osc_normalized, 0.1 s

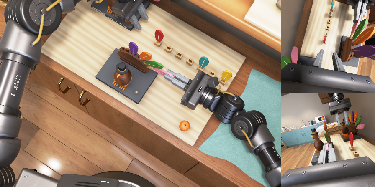R 547 -6 122, 19 98 -6, 98 -19 0, 5. L 673 137 157, -9 -41 -91, -98 20 0, 30. Camera 137 -52 1278, 27 9 -96, 35 -93 1

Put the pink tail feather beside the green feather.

[0.004, 0.012, -0.006, 0.000, 0.000, 0.000, 1.00, 0.000, 0.000, 0.000, 0.000, 0.000, 0.000, 0.46]
